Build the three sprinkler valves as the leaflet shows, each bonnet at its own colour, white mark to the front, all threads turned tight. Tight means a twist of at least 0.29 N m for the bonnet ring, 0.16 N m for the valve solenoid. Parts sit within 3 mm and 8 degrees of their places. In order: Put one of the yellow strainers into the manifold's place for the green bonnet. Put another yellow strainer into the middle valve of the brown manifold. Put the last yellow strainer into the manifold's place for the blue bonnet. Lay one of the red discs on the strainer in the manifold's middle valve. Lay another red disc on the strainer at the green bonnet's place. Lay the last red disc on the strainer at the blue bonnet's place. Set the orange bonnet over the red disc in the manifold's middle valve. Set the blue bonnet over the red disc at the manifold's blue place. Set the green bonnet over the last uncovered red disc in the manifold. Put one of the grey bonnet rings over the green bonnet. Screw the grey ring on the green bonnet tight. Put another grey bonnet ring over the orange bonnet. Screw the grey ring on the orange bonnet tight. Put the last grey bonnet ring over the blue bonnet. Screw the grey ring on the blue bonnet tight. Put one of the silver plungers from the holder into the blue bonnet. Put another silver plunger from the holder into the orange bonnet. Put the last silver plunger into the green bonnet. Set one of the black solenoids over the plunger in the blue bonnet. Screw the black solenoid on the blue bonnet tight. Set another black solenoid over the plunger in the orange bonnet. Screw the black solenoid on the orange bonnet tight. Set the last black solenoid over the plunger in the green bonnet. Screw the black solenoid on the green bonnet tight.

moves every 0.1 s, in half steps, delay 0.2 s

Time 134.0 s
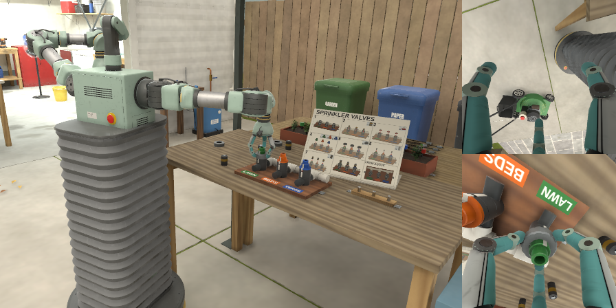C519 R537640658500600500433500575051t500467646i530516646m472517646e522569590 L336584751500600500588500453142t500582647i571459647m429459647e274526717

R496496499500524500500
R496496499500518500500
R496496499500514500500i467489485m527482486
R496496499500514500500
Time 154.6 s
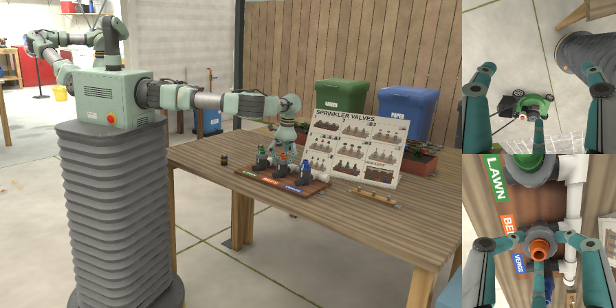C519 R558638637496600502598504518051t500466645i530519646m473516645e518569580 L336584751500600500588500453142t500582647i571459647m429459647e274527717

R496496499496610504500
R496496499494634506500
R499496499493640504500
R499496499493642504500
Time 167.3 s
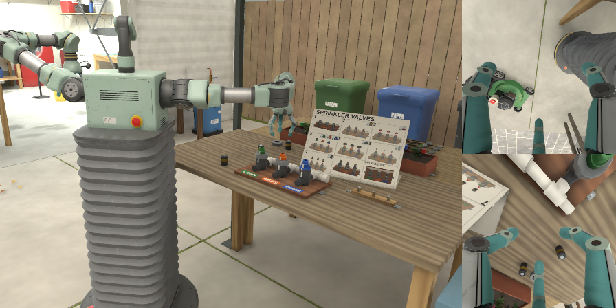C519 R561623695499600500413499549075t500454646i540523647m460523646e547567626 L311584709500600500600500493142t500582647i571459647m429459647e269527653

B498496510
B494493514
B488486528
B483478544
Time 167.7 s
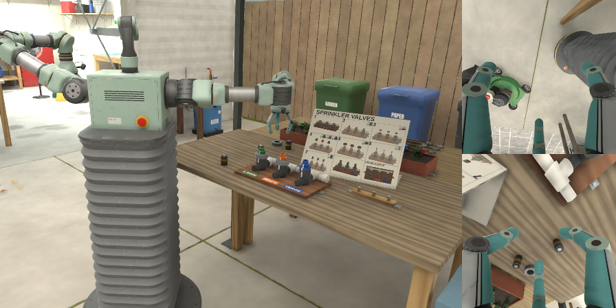C519 R559623702500600500411500545075t500454646i540523647m460523646e550567631 L309584704500600499600500498142t500582647i571459647m429459647e270527645

B478471556
B474464566
B471460573
B470458578
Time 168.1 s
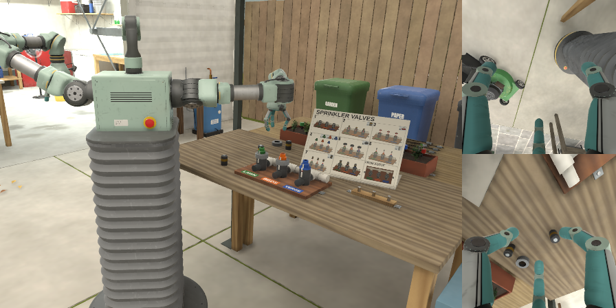C519 R556623715500600500405500532075t500454646i540523647m460523646e557567644 L308584680500600500599500512142t500582647i571459647m429459647e278527617

B470458579
B471459577
B473462573
B475466565
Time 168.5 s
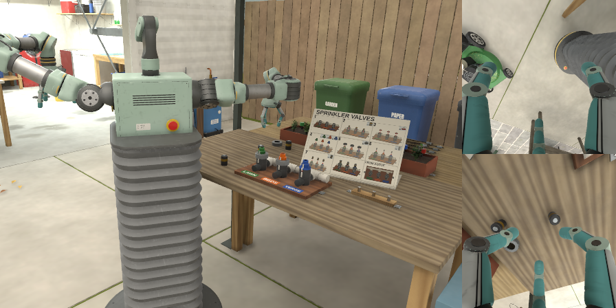C519 R549623734499600500401499510075t500454646i540523647m460523646e565567666 L315584646500600500594500534142t500582647i571459647m429459647e299527578

B479471555
B484478542
B489486528
B495494513
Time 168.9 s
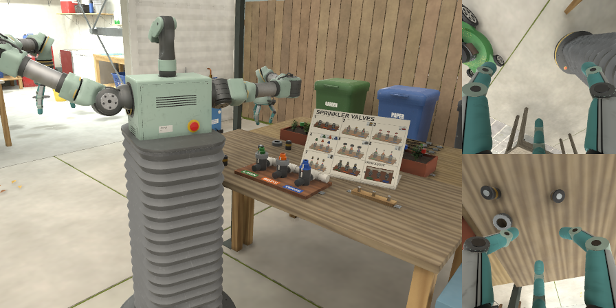C519 R541623747499600500400499494075t500454646i540523647m460523646e567568682 L324584623500600500587500548142t500582647i571459647m429459647e319527553

hold
hold
hold
hold
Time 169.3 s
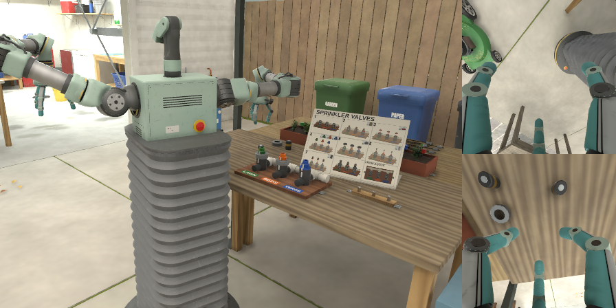C519 R538623749500600500400500491075t500454646i540523647m460523646e567567685 L324584620500600500586500551142t500582647i571459647m429459647e322527549

hold
R513498501500494500500 L504496496
R524502507500488500500
R551516523500478500500
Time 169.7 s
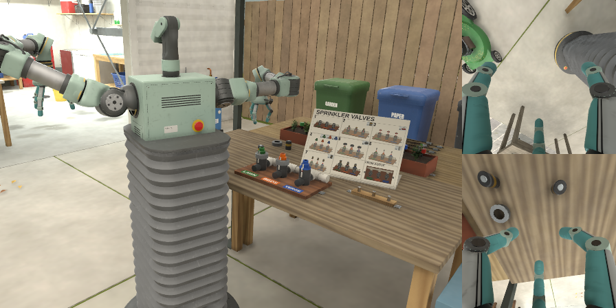C519 R539623749499600500400499491075t500454646i540523647m460523646e567567684 L325584620500600500586500550142t500582647i571459647m429459647e322527549

R579534534500470500500
R603554545500464500500
R614568547503462500500 L500498497
R607584543503460500500
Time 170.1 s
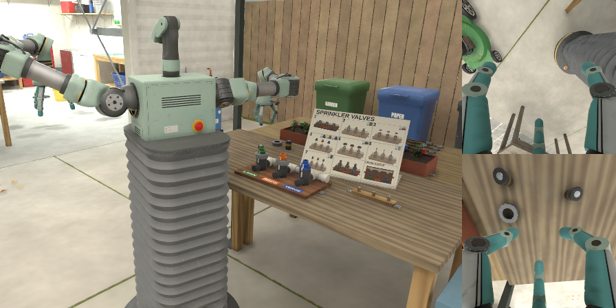C519 R550628755499600499403499476075t500454646i540523647m460523646e566569686 L325584620500600500586500550142t500582647i571459647m429459647e322527549

R587594535501460499500
R558590522501460499500
R531578512501462499500
R513554504503470497500
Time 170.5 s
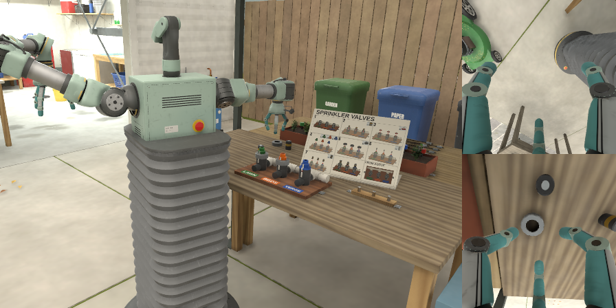C519 R566643761499600499411498455075t500454646i540523647m460523646e561576692 L325584620500600500586500550142t500582647i571459647m429459647e322527549

R504536501501478499500
R501518499
R500508497
hold
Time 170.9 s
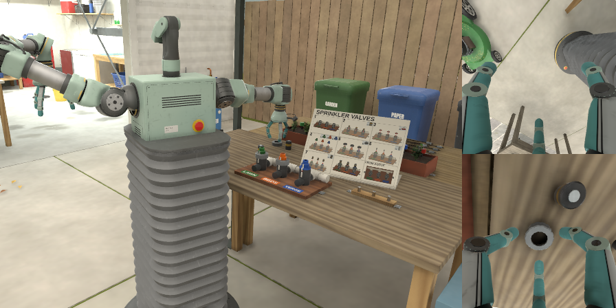C519 R568651762499600500419499442075t500454646i540523647m460523646e558579694 L325584620500600500586500550142t500582647i571459647m429459647e322527549

hold
hold
R497510497
R496522496t500504500i496498500m503498500
R494530497i495497499m505497500
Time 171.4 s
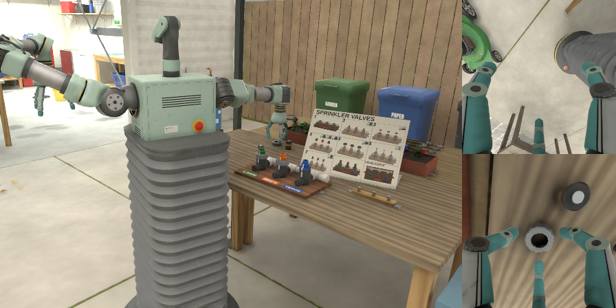C519 R568652762499600500419499442075t500454646i540523647m460523646e558580694 L325584620500600500586500550142t500582647i571459647m429459647e322527549

R497526497t500510499i487492498m513492498
R497516497t500506500i495497500m505497500
Rt500511500i492495500m509495500
Rt500506499i493496498m507496498
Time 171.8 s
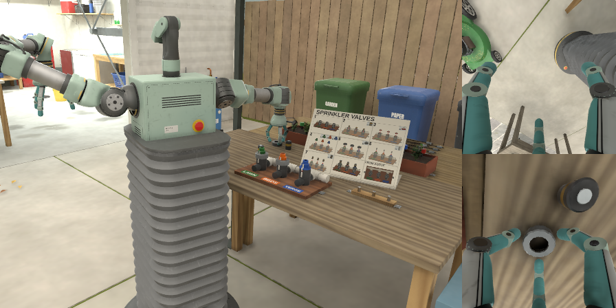C519 R567657762499600500419499442059t500461646i532518646m468519646e557582695 L325584620500600500586500550142t500582647i571459647m429459647e322527549

Rt500514496i481489493m519489493
Rt500521492i472484486m528483486
R499494499501498499500t500521492m527484487
R499486499501484499500
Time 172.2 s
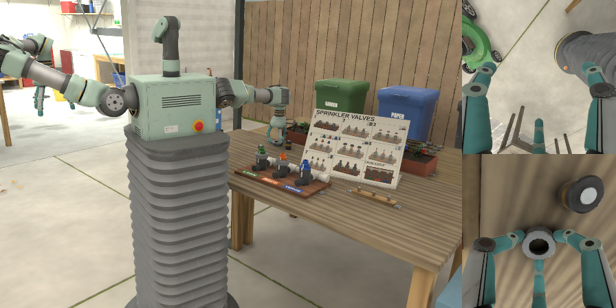C519 R567657762499600500419499442052t500465646i529516646m471517646e557582695 L325584620500600500586500550142t500582647i571459647m429459647e322527549

R497476497501466499500i474486488
R492464491500438500500
R485458487500414500500
R473452481501398501500
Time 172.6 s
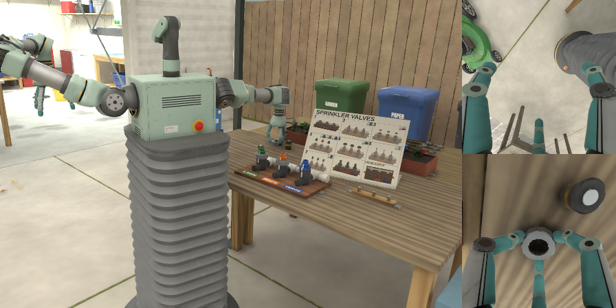C519 R567656762500600500426500433051t500466646i529516645m471517645e558580694 L325584620500600500586500550142t500582647i571459647m429459647e322527549

R461448474501392501500
R449448469501390501500
R441450463500390500500
R437454461500390500500
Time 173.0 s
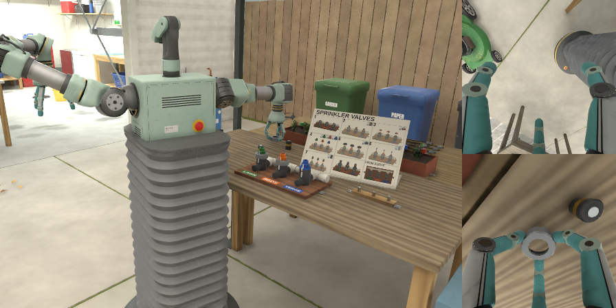C519 R562648760499600500474500403051t500466646i529516645m471517645e563575689 L325584620500600500586500550142t500582647i571459647m429459647e322527549

R435456460500390500500
R435460460500390500500
R434462459501390501500
R434462459501390501500
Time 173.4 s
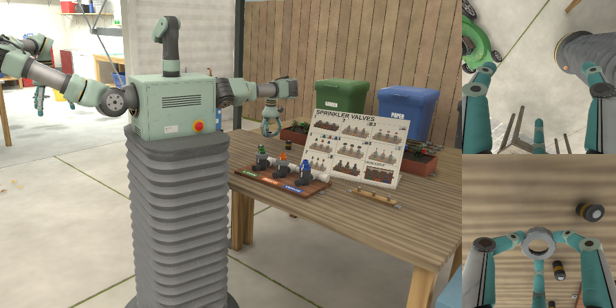C519 R552641754500600500537500407051t500466646i529516645m471517645e567569685 L325584620500600500586500550142t500582647i571459647m429459647e322527549

R434462459500390500500
R434462459500390500500
R432464460500390500500
R434464459499390501500
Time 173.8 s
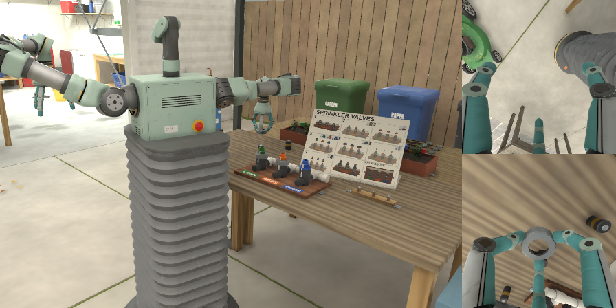C519 R541635747500600501585500448051t500466646i529516645m471517645e568566682 L325584620500600500586500550142t500582647i571459647m429459647e322527549

R432464460500390500500
R437464461500390500500
R438466463500390500500
R446470466499390501500
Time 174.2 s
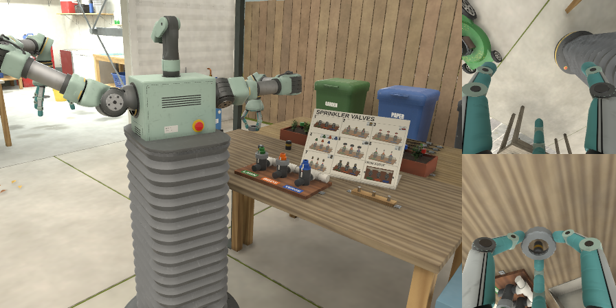C519 R530629740500600500600500509051t500466646i529516645m471517645e569565682 L325584620500600500586500550142t500582647i571459647m429459647e322527549

R452474469499390501500
R462478476500390500500
R469482480501390501500
R476486484501390501500
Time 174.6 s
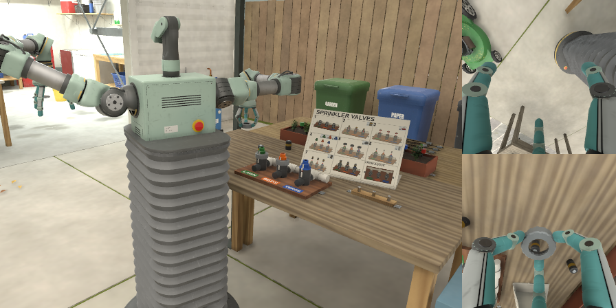C519 R521625735500600500574500567051t500466646i529516645m471517645e568566683 L325584620500600500586500550142t500582647i571459647m429459647e322527549

R480488486500392500500
R486490489500402500500
R489492491500418500500
R494494494500448500500
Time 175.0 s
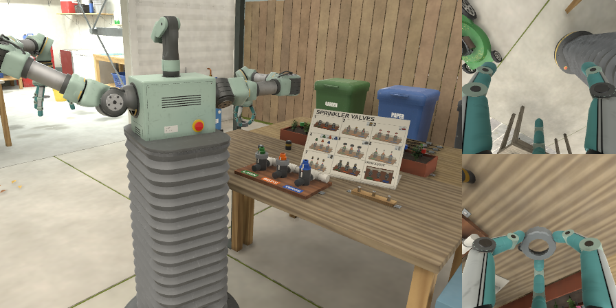C519 R516623733500600500520500598051t500466646i529516645m471517645e567566684 L325584620500600500586500550142t500582647i571459647m429459647e322527549

R496496496500474500500
R500498497m526483487
hold
hold
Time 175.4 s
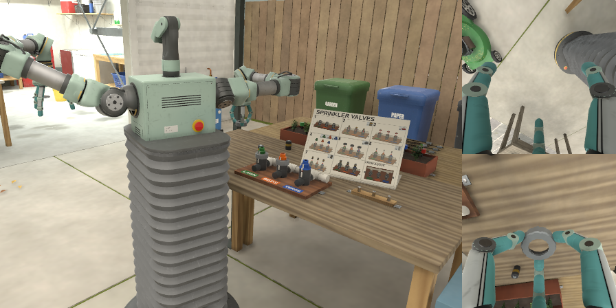C519 R515622732500600500491500600051t500466646i529516645m471517645e567567684 L325584620500600500586500550142t500582647i571459647m429459647e322527549

hold
hold
B497501497
B489502488
B476505474
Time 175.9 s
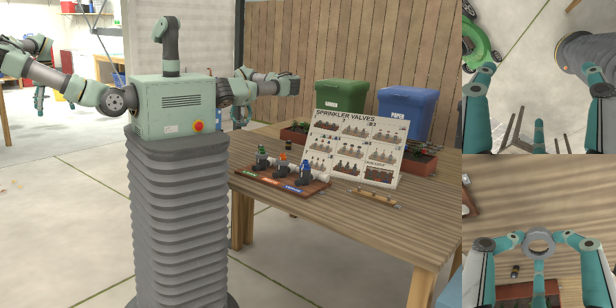C519 R516622732500600500491500600051t500466646i528516645m471517645e567567684 L325584620500600500586500550142t500582647i571459647m429459647e322527549

B463508459
B452512447
B444514438
B438516432
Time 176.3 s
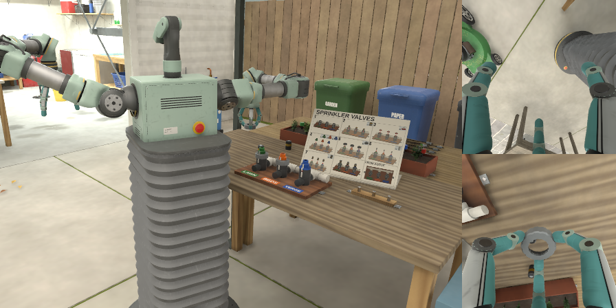C519 R533622712500600500501500600051t500466646i528516645m471517645e580566657 L332584620500600499591500541142t500582647i571459647m429459647e321527549

B434516428
L494502503 B434517427
B437516429
B442515435
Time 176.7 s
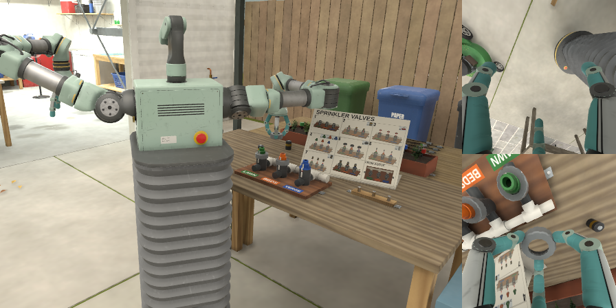C519 R561622666499600500521500598051t500466646i528516645m471517645e596567605 L346584616500600500597500522142t500582647i571459647m429459647e321527550

B449513443
B459510454
B471507467
B484503482
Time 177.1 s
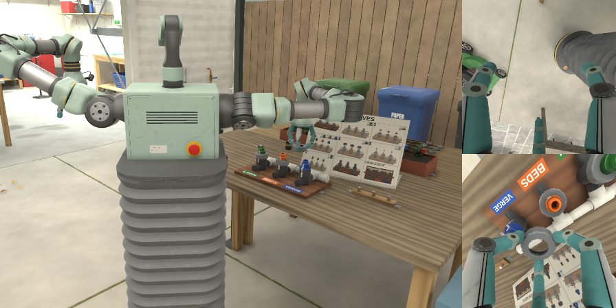C519 R576622625500600501537499593051t500466646i528516645m471517645e601567560 L356584611500600500600500506142t500582647i571459647m429459647e321526551

hold
hold
hold
hold
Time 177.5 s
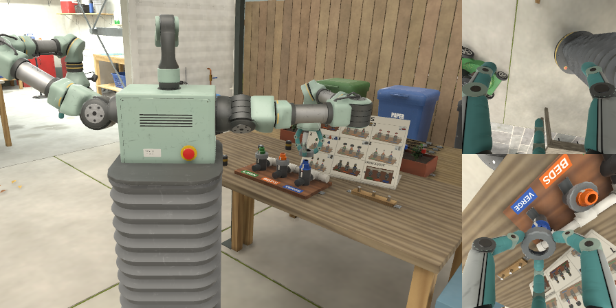C519 R578622618500600500540500592051t500466646i528516645m471517645e601567552 L357584611500600500600500503142t500582647i571459647m429459647e321526551

hold
hold
hold
hold
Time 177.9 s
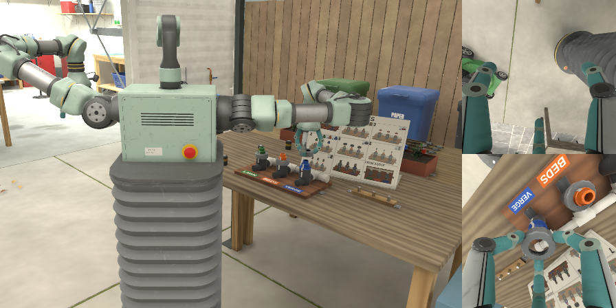C519 R579622618500600500540500592051t500466646i528516645m471517645e601566551 L357584611500600500600500503142t500582647i571459647m429459647e321527551

hold
Ri475485489
hold
hold
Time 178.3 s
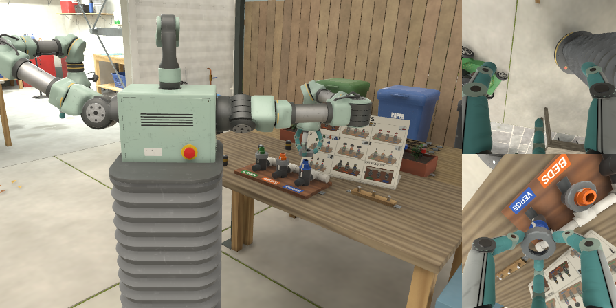C519 R579622618500600500540500592051t500466646i528516645m471517645e601567551 L357584612500600499600500503142t500582647i571459647m429459647e321527551

R499510496500502500500
R499526496
R499540496500504500500
R500544494500506500500
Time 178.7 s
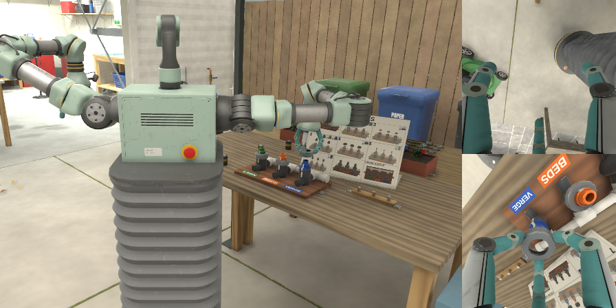C519 R579624618500600500540500592051t500466646i528516645m471517645e601567551 L357584611500600500600500503142t500582647i571459647m429459647e321527551

R500536494500506500500
R500524494500506500500
R500512497
R500506497
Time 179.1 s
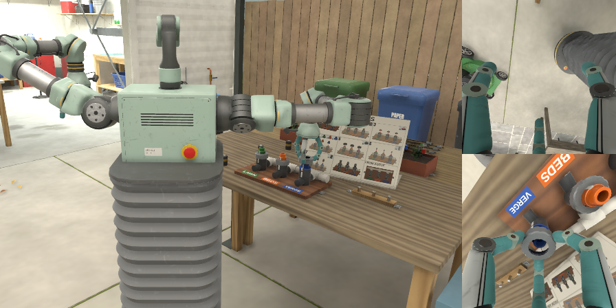C519 R579631618500600500543500590051t500466646i528516645m471517645e601567551 L357584611500600500600500503142t500582647i571459647m429459647e321527551

hold
hold
hold
hold
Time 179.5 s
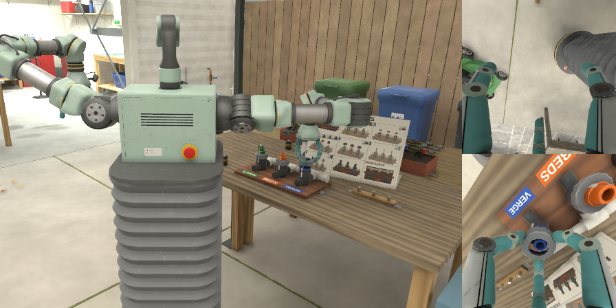C519 R579632618500600500544500590051t500466646i528516645m471517645e601567551 L357584611500600500600500503142t500582647i571459647m429459647e321527551

R499500501
R499504501
R499508501
R500510500
R499512499
R499512499
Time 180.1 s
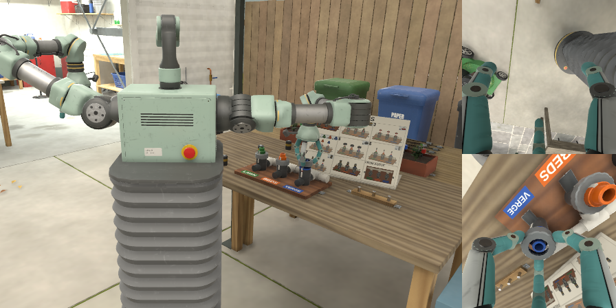C519 R579633618500600500544500590051t500466646i528516645m471517645e601568552 L357584611500600500600500503142t500582647i571459647m429459647e321527551

R499512499
R500512497
R500512497
R500512497
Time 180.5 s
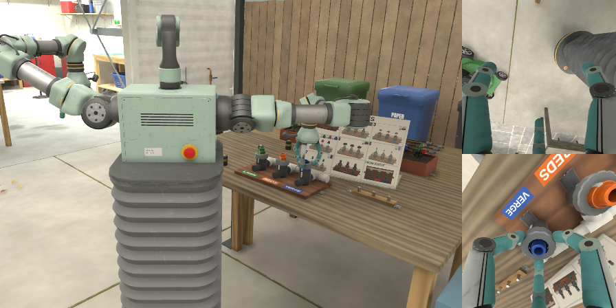C519 R579636618500600500544500590051t500466646i528516645m471517645e601569552 L357584611500600500600500503142t500582647i571459647m429459647e321527551

R500512497
R499512499
hold
hold
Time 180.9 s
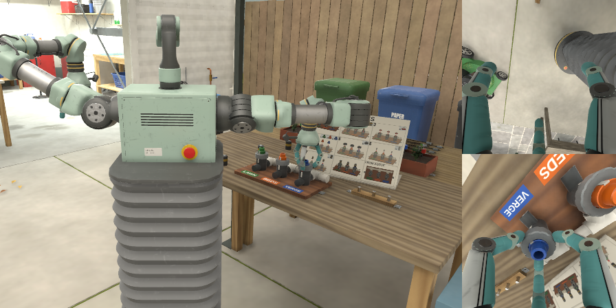C519 R579637618500600500544500590051t500465646i528516645m471516645e601569552 L357584611500600500600500503142t500582647i571459647m429459647e321527551

R499498499
hold
hold
hold
